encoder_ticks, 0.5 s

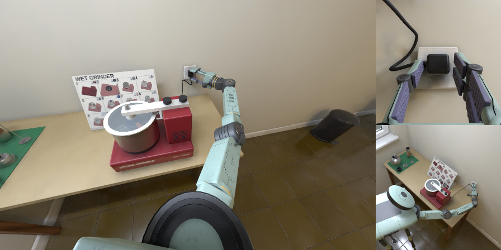R joints 22 73 -47 32 132 -62 6, 1036 85 970, 47 88 1, -1 -1 100, 50. Torso joints 619. Base. Head 8 47. Camera 235 11 1348, 68 9 -73, 14 -99 0
2303,2881,1514,2412,3555,1346,2118,50,619,0,0,2048,2138,2583

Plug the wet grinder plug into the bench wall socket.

2338,2863,1513,2458,3545,1342,2136,56,619,0,0,2048,2140,2582
